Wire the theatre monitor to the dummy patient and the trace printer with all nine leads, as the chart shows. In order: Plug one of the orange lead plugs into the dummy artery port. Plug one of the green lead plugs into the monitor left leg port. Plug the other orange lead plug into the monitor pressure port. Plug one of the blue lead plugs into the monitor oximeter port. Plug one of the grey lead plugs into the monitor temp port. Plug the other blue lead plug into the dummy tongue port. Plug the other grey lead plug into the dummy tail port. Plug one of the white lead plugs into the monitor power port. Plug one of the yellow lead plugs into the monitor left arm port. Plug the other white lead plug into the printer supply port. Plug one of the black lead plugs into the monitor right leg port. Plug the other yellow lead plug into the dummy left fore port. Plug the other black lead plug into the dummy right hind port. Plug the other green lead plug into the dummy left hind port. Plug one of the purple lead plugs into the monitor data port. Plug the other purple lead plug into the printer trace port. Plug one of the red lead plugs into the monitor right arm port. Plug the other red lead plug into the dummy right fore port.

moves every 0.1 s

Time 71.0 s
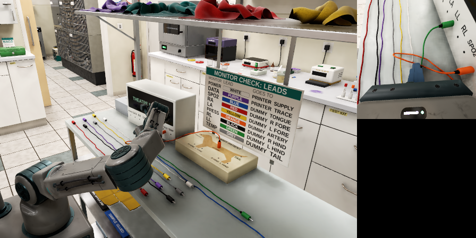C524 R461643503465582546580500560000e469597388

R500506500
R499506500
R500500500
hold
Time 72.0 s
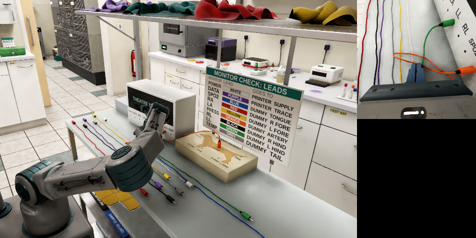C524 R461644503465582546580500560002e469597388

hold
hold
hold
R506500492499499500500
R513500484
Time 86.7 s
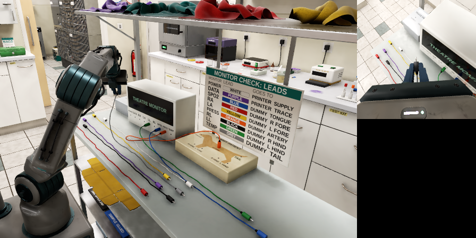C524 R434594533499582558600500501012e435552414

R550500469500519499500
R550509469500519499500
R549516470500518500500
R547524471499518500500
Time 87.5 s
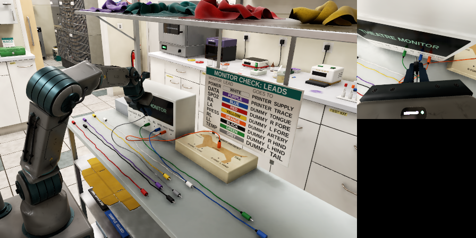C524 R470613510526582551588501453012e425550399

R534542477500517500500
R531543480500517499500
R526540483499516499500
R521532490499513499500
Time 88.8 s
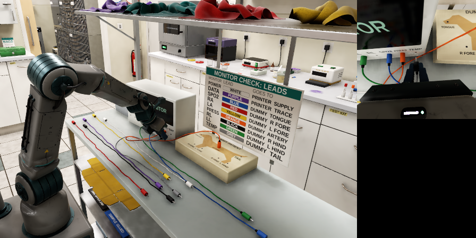C524 R486635502540582541571500430012e419545413

R505499504
R505499504
R505500504
R504500504
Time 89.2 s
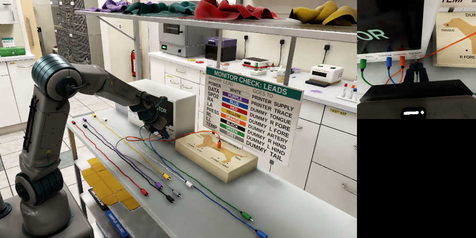C524 R488634504540582541571500430012e421546414

R504500504
R504499504
R505500504
R505500505500501500500
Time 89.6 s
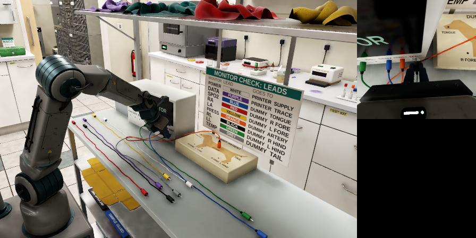C524 R489634505540582540571500430012e424547415

R506500506
R505500506500500500500
R506500506
R508500507
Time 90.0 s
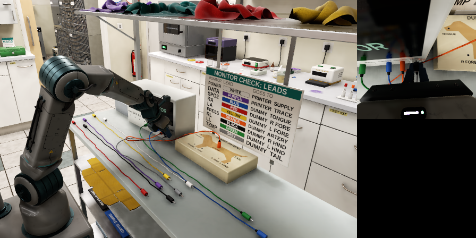C524 R490634506539583539571500429012e425548416

R509500508
R508500507
R509500509
R500500501501500499500
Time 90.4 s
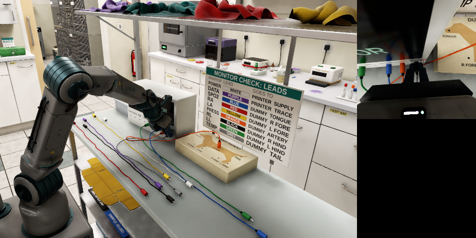C524 R491634507539584539571500430012e428549416

hold
hold
hold
hold
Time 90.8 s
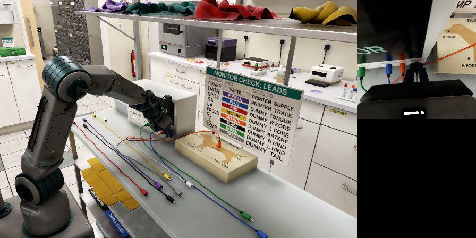C524 R492635508540583540571500429012e426548417

hold
R498499501
R499499501501500500500
hold
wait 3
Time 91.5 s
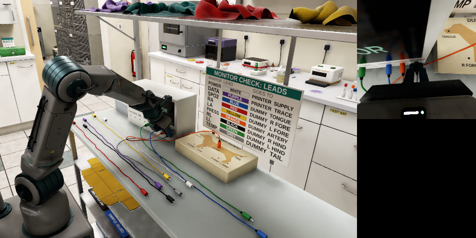C524 R492635508540582540570500429012e426548417

hold
R498499501500499500510
hold
R499499500
hold
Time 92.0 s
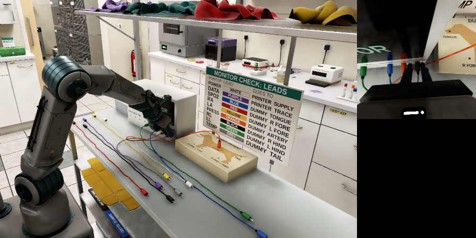C524 R491634508540582540571500430022e426548417

R501495495500502500500
R503486488501505500500
R508479476501510499497
R517478465501515499500
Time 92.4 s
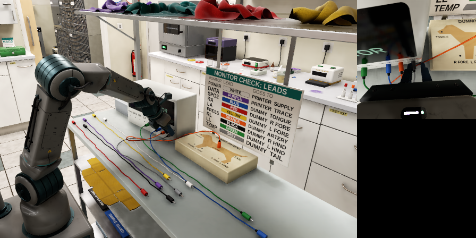C524 R493630503543582538566500425019e421546415

R524482457501519498500e471491499
R528486451501521498500e474492501
R528489448501521498500e477494504
R528492447501521498500e482495506
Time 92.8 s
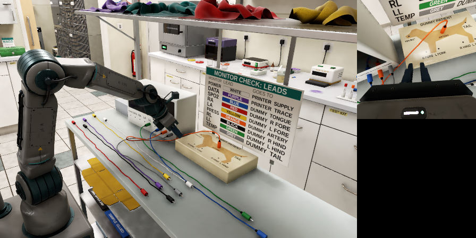C524 R503623484554580526543500410019e410543415

R529495446500521498500e487497507
R529496445500521497500e494498505
R529497444500520497500
R528498443500520497500
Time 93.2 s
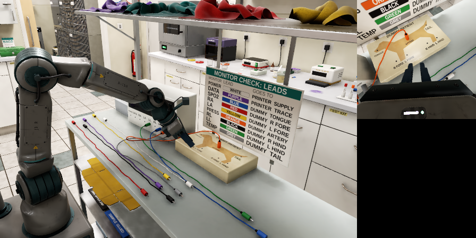C524 R515622462561578510516500401019e408542416

R528500444500520498500
R527501444500521498500
R528501444500521497500
R527502444499520497500e520507488
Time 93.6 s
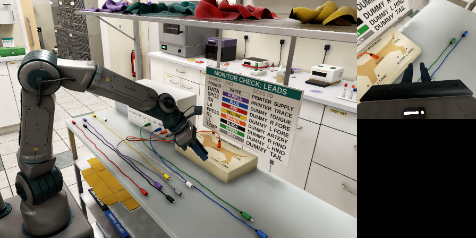C524 R524622442564577495491501400019e412543414

R527502444499520497500
R528503443499520498500
R528503445499520498500
R528503446499521498500
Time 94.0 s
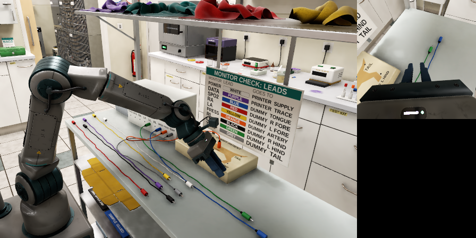C524 R536623420562575476464500407019e422547409

R528503445498521497500e531516487
R528503447498521497500e532519486
R527505450498520498500
R525506456498519498500
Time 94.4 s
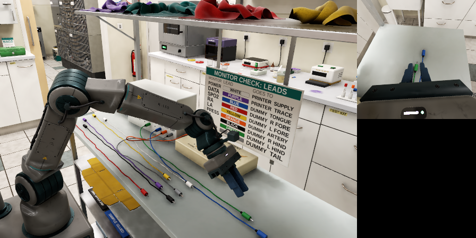C524 R548625395553572456436500423019e435554403

R521507466498515499500
R516509476499511499500
R509508486500506499500
R504505495
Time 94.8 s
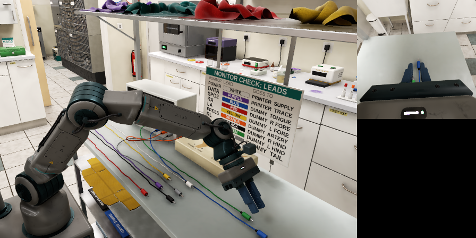C524 R555629384546571447424500435019e444561402

hold
hold
hold
R503503493
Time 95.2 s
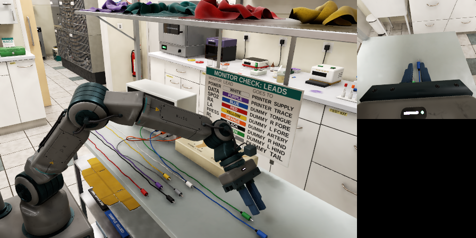C524 R555629384546571446424500435019e445561402

R506509487499501500500
R507518486
R505523492e510510493
R502522496
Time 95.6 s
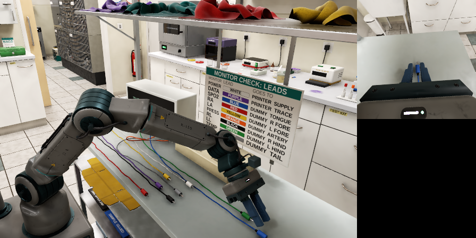C524 R557636379545570445423500436019e448564400

R501518497
R500509500
hold
hold
R500500500
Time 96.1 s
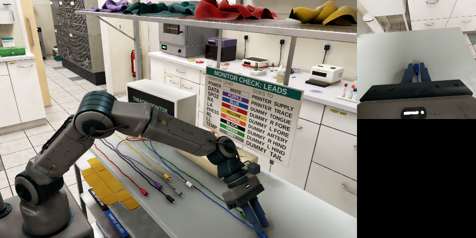C524 R557640379545570445423500436019e449566399

hold
R500501500
R501503500501500500500
R501504500
R500505500
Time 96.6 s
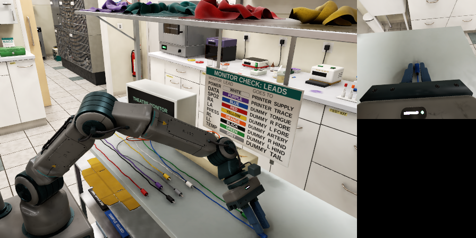C524 R558640379545571446423500436019e450566399

R500506500
R500506500
R500506500
R499506500
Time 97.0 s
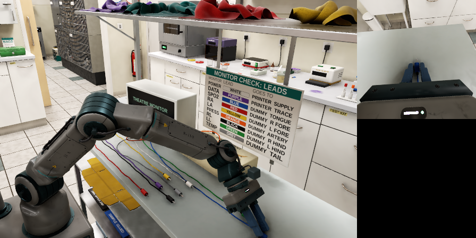C524 R558643379545571446423500436019e450567399

R500506500
R500506500
R500506500
R500500500
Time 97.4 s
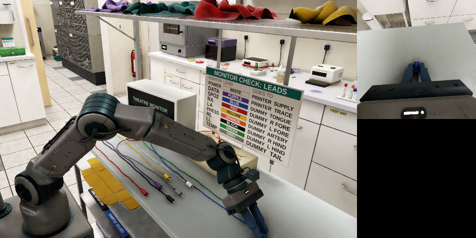C524 R558644379546570446423500436019e451567399

hold
hold
hold
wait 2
R500500499500500500481
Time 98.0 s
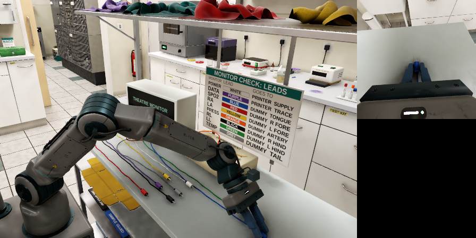C524 R558644379545571446423500436019e451567399

hold
hold
hold
R500493502
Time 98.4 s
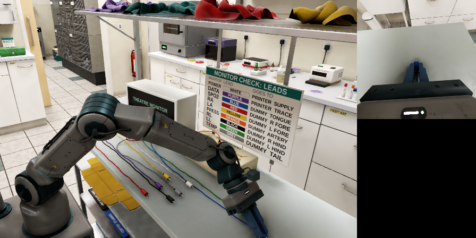C524 R558644379545571446423500436012e451567399

R499482504
R496468510501500501500
R493458517
R490453525502501502500
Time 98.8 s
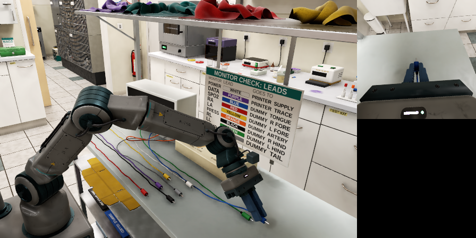C524 R556631384545572447423500436012e447563401

R488453531502501502500e485486510
R486456535503501502500
R485458537503501502500
R483460540503501503500
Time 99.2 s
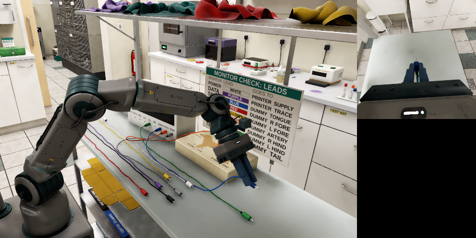C524 R550613398542575449422501437012e441557406

R482463541504501504500
R480465542505502504500
R479467543505502504500e495495513
R479470546505502505500e498497513
